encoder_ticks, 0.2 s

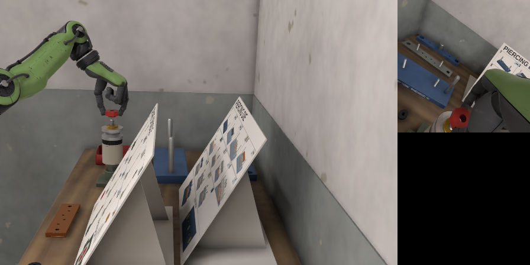R joints 9 30 111 -98 56, 480 -379 205, 1 0 -100, 58 -82 0, 18, tips 16 23 124, 15 67 126, 6 45 63, -10 43 56. Torso joints 885. Base. Camera -558 -1368 518, 80 54 -25, 57 -82 3
2150,2391,3315,928,2684,18,16,23,124,15,67,126,6,45,63,-10,43,56,885,0,0,2048

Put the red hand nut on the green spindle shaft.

2148,2391,3313,933,2682,3,17,37,121,17,53,122,6,45,63,-10,43,56,885,0,0,2048
